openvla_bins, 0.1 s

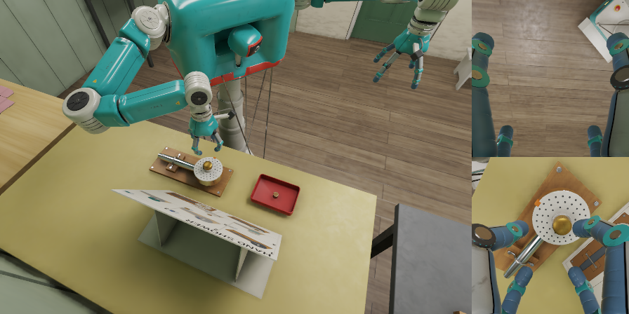R -95 -42 800, 1 60 80, -50 69 -52, 60, tips 0 -37 123, 37 0 123, 0 37 123, -37 0 123. L 483 -260 755, 2 58 81, -90 37 -24, 126, tips 0 73 123, 73 0 123, 0 -73 123, -73 0 123. Base. Camera 792, -2 -59 -81

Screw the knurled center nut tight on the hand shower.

129 119 126 128 128 128 122 128 128 128 128 128 128 128 128 128 128 128 128 128 128 128 128 128 128 255 128 128 128 128 128 128 128 128 128 128 128 128 128 128 128
